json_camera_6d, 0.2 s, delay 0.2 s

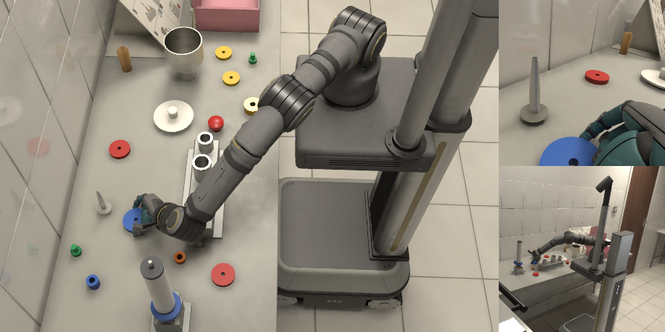R -256 122 1355, -57 51 65, -14 -83 54, 38, tips 14 5 104, 13 75 105, 5 36 62. Base. Camera 1214, 0 -54 -84
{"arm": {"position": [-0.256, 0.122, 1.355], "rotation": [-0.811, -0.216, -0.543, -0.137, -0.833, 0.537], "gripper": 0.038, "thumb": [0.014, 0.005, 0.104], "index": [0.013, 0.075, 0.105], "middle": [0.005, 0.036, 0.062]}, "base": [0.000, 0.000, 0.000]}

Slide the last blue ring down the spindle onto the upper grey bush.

{"arm": {"position": [-0.255, 0.116, 1.343], "rotation": [-0.813, -0.216, -0.541, -0.137, -0.833, 0.537], "gripper": 0.021, "thumb": [0.013, 0.019, 0.104], "index": [0.013, 0.061, 0.105], "middle": [0.005, 0.036, 0.058]}, "base": [0.000, 0.000, 0.000]}
